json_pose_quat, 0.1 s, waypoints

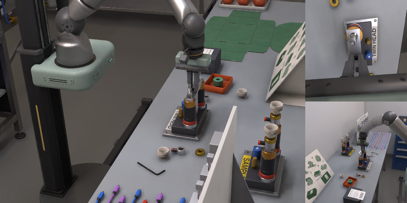R 565 -159 165, 0 0 -100, -100 1 0, 9. Base. Camera 940 -1644 999, -29 82 -50, 95 31 -4
{"arm": {"position": [0.565, -0.159, 0.165], "rotation": [0.000, -0.702, 0.712, -0.001], "gripper": 0.009}, "base": [0.000, 0.000, 0.000]}

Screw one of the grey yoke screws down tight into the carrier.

{"arm": {"rotation": [0.001, -0.402, 0.916, 0.001], "gripper": 0.000}}
